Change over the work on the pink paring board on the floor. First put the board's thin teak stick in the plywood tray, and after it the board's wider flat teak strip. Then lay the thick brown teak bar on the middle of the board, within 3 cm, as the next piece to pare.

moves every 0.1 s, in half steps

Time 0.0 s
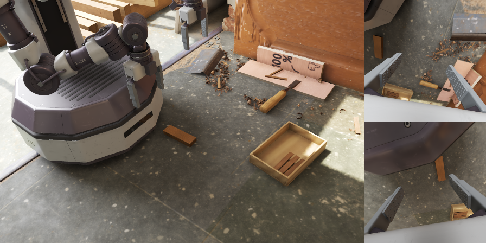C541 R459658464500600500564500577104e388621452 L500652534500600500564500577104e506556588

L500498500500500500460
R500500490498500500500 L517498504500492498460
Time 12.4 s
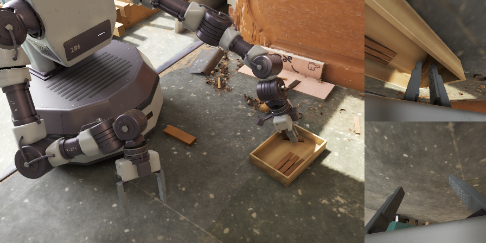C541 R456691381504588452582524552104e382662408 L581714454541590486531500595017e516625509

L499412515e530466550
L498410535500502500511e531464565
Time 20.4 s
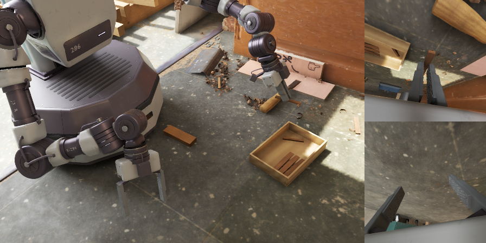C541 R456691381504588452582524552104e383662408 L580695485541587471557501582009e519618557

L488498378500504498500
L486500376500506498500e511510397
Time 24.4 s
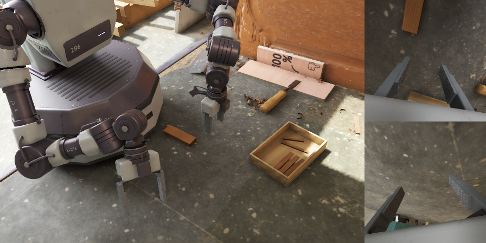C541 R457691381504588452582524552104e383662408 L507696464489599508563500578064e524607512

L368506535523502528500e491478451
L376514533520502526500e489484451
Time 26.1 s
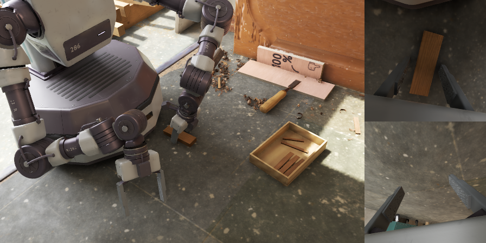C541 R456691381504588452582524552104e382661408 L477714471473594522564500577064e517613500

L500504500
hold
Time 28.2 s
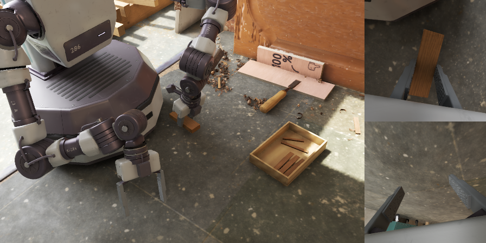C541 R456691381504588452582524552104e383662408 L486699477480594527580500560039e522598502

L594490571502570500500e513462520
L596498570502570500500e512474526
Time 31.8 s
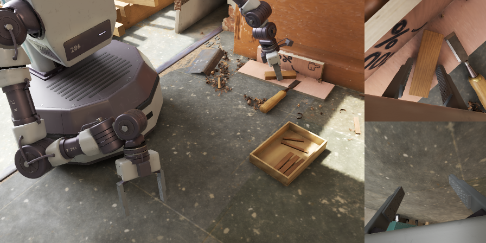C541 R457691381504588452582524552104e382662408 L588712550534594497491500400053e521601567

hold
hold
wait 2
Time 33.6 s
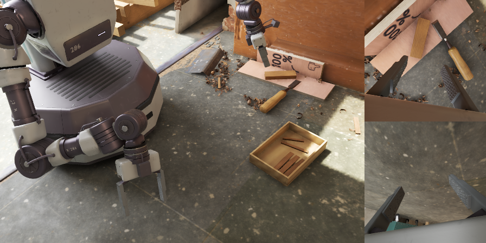C541 R457691381504588452582524552104e382662408 L571687545534594497491500400075e511588586

hold
hold
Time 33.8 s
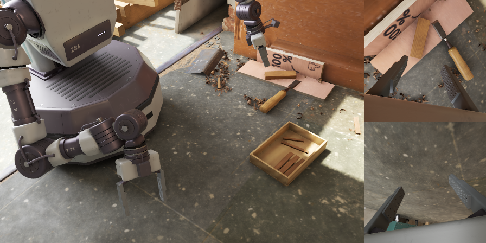C541 R457691381504588452582524552104e383662408 L571687545534594497491500400075e511588586

hold
hold
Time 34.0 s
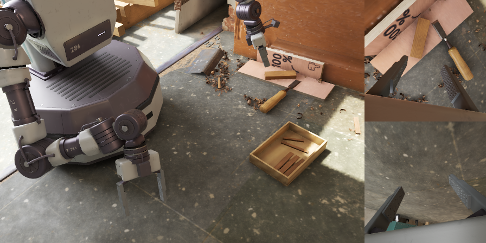C541 R457691381504588452582524552104e383662408 L571687545534594497491500400075e511588586

done
